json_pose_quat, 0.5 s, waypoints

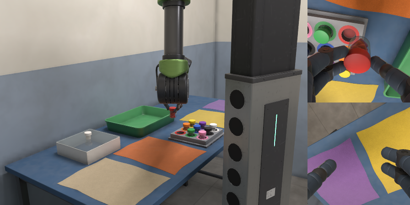R 359 -499 228, 0 1 -100, 0 100 1, 60, tips 0 -39 145, 12 38 146, -12 38 146. L 348 53 163, 9 -19 -98, 90 44 0, 28, tips 0 22 145, 12 -22 146, -12 -23 147. Base. Camera -779 835 555, 83 -50 -26, -52 -85 -3
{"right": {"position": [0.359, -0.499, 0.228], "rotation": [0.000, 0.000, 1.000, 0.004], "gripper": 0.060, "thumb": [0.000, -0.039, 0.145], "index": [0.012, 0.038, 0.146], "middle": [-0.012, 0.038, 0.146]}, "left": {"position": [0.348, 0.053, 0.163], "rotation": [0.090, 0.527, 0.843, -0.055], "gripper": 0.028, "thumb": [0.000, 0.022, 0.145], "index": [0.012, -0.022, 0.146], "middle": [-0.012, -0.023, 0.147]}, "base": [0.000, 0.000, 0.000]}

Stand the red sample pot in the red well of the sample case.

{"left": {"position": [0.340, 0.019, 0.102], "rotation": [0.087, 0.559, 0.822, -0.060], "gripper": 0.013, "thumb": [0.000, 0.013, 0.142], "index": [0.012, -0.014, 0.144], "middle": [-0.012, -0.014, 0.144]}}
